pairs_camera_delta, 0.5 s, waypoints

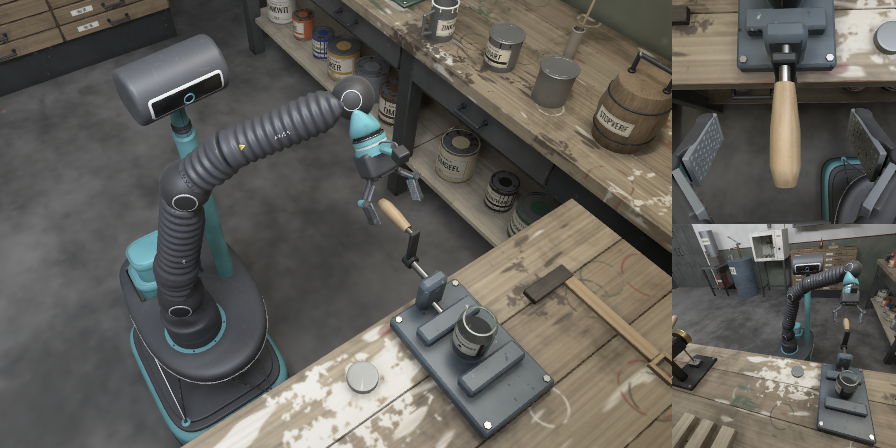R 119 -23 1025, 38 88 28, -81 46 -36, 96. Camera 990, 0 -62 -79

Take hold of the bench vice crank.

position x=-4 y=+3 z=+15 rotation rx=+0.1 ry=+0.5 rz=+0.9
